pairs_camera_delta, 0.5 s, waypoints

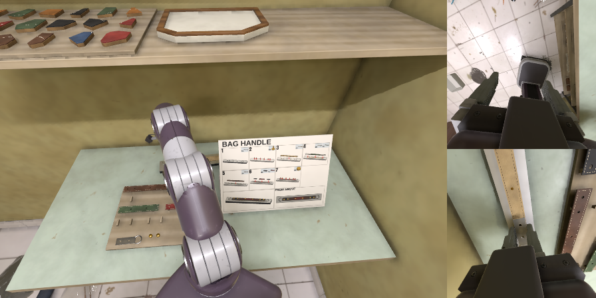R -222 50 959, -1 69 73, 18 72 -67, 23. L -491 472 381, 0 69 73, 44 -65 62, 94. Base. Head -64 47. Camera 784, 0 -68 -73

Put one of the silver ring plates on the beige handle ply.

R: position x=+2 y=+0 z=+2 grip=-3 | L: position x=+0 y=+0 z=+0 rotation rx=+0.1 ry=+0.0 rz=+0.0 | base forward=+0 left=+0 turn_left=+0.0
